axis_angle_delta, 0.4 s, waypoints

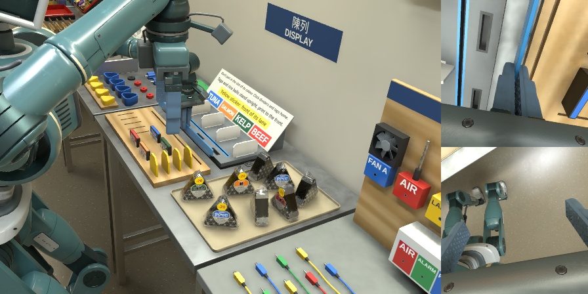R 324 -331 413, 0 0 -100, 0 -100 0, 110. L 473 275 64, 0 0 -100, -96 -27 0, 3. Base. Camera 229 -979 725, 24 83 -50, 97 -25 7

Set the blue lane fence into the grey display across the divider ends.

right position: 0.0 0.0 0.0
left position: 6.2 2.0 -0.5; rotation: 0.61 -0.79 0.03 0.2; gripper: 0.0
base: 0.0 0.0 0.0
